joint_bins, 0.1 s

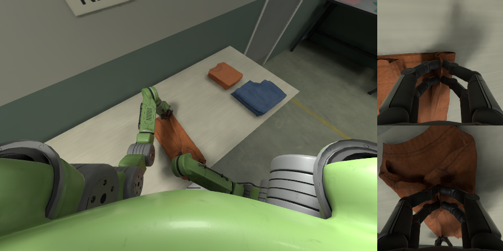R joints -66 -18 3 124 121 126 86, 250 25 35, 28 2 -96, -36 93 -9, 0, tips 18 -10 144, 18 7 143, -18 8 143, -18 -7 143. L joints 0 9 22 69 155 113 -92, 567 149 27, 14 -20 -97, 54 -80 24, 0, tips 18 9 144, 18 -7 143, -18 -8 143, -18 8 143. Torso joints 757. Base. Head 0 63. Camera 96 0 783, 45 0 -89, 0 -100 0

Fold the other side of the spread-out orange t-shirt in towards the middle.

128 128 128 128 128 127 128 21 128 119 131 128 139 132 128 140 132 128 116 132 128 127 128 129 128 127 129 23 128 136 131 128 117 132 128 117 132 128 139 132 128 128 128 128 128 128
